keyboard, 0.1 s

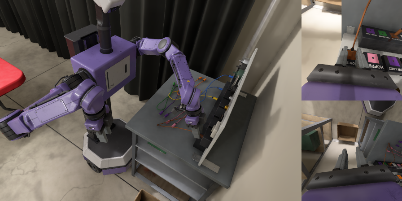R -122 601 385, 15 99 -3, 20 0 98, 27. L 282 699 484, 36 90 -23, 53 0 85, 27. Base. Camera 1674, 6 72 69, 100 -8 0

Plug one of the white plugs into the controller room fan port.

L> a8 r9 w7 e1
